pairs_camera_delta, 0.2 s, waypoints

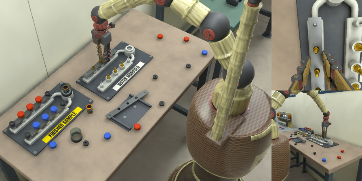R -168 -171 1934, 0 66 75, 80 45 -39, 28. Base. Camera 2297, 0 -66 -76

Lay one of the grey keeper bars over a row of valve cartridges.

position x=+0 y=+0 z=+0 rotation rx=+0.1 ry=+0.0 rz=+0.0 grip=+13
